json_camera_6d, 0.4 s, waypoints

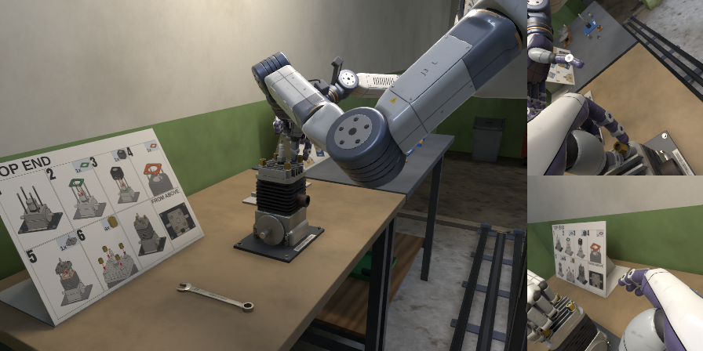R 102 -131 1166, -15 78 -61, -98 -5 18, 96, tips 15 -20 119, 21 114 120, 4 115 121, -13 115 118, -28 112 97. L 87 -48 1026, 0 96 30, -51 26 -82, 0, tips 6 -37 125, 24 -54 125, 7 -45 69, -10 -41 62, -22 -41 56. Base. Camera 469, 0 -96 -29
{"right": {"position": [0.102, -0.131, 1.166], "rotation": [-0.107, -0.622, -0.776, -0.983, -0.053, 0.178], "gripper": 0.096, "thumb": [0.015, -0.020, 0.119], "index": [0.021, 0.114, 0.120], "middle": [0.004, 0.115, 0.121], "ring": [-0.013, 0.115, 0.118], "little": [-0.028, 0.112, 0.097]}, "left": {"position": [0.087, -0.048, 1.026], "rotation": [0.860, 0.150, -0.487, -0.510, 0.255, -0.822], "gripper": 0.000, "thumb": [0.006, -0.037, 0.125], "index": [0.024, -0.054, 0.125], "middle": [0.007, -0.045, 0.069], "ring": [-0.010, -0.041, 0.062], "little": [-0.022, -0.041, 0.056]}, "base": [0.000, 0.000, 0.000]}

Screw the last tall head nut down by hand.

{"right": {"position": [0.102, -0.131, 1.166], "rotation": [-0.107, -0.622, -0.776, -0.983, -0.053, 0.178], "gripper": 0.096, "thumb": [0.016, -0.021, 0.119], "index": [0.021, 0.114, 0.119], "middle": [0.004, 0.115, 0.121], "ring": [-0.013, 0.115, 0.117], "little": [-0.028, 0.112, 0.097]}, "left": {"position": [0.087, -0.048, 1.027], "rotation": [0.860, 0.149, -0.488, -0.510, 0.255, -0.821], "gripper": 0.006, "thumb": [0.012, -0.031, 0.125], "index": [0.020, -0.062, 0.125], "middle": [0.007, -0.045, 0.068], "ring": [-0.010, -0.041, 0.062], "little": [-0.021, -0.041, 0.056]}, "base": [0.000, 0.000, 0.000]}
